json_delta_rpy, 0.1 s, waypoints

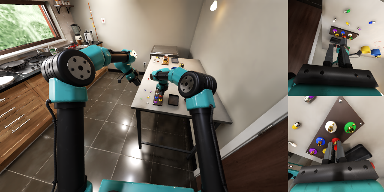R 755 -92 48, 0 0 -100, 67 -74 0, 9. L 681 100 194, 0 -55 -84, 100 0 -1, 17. Camera 54 7 615, 75 6 -66, 8 -100 0

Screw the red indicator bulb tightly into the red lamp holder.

{"right": {"position": {"x": 0.0, "y": -0.2, "z": 0.9}, "rotation": {"roll": 0.0, "pitch": 0.0, "yaw": -0.9}, "grip": 0.09}, "left": {"position": {"x": -0.4, "y": -0.6, "z": 0.1}, "rotation": {"roll": 0.0, "pitch": 0.2, "yaw": 0.0}}}
